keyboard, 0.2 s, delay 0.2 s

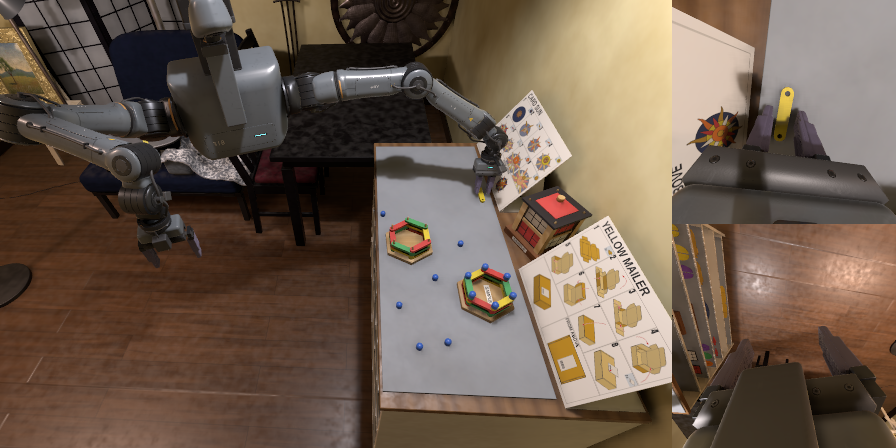R -441 733 556, 0 100 0, -96 0 -28, 94. L 524 972 1021, -1 98 -21, -100 0 7, 32. Base. Camera 1011, -3 75 66, 100 4 0

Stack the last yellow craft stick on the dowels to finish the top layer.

L> f2
